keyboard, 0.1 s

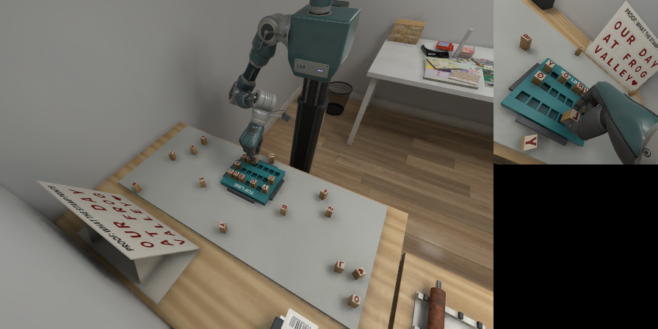R 4 667 650, 1 100 0, -53 0 -85, 7, tips 15 30 124, 16 60 126, 6 45 63, -10 42 56, -22 42 51. Base. Camera 1572, -3 74 67, 100 4 0

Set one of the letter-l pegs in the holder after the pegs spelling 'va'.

> a1 f1 x7
